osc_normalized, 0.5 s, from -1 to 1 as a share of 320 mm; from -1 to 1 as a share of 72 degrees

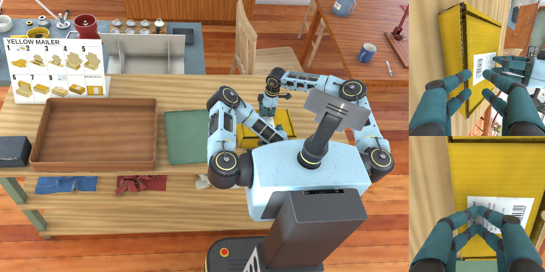R 541 -38 96, 0 0 -100, -100 -1 0, 0, tips 19 -3 129, 19 7 131, -19 4 131, -19 -5 130. L 408 -38 115, 80 0 -60, 60 1 80, 17, tips 19 17 131, 19 -16 131, -19 -17 131, -19 17 131. Base. Camera -469 398 1275, 60 -10 -79, -8 -99 7

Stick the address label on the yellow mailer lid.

[-0.026, -0.003, -0.027, 0.000, 0.000, 0.000, 1.00, 0.000, 0.000, 0.000, 0.000, 0.000, 0.000, 0.000, 0.000, 0.000, 0.000, 0.000, 0.000, -0.014, -0.001, -0.165, 0.000, 0.000, 0.000, 0.70, 0.000, 0.000, 0.000, 0.000, 0.000, 0.000, 0.000, 0.000, 0.000, 0.000, 0.000, 0.000, 0.000, 0.000, 0.000]
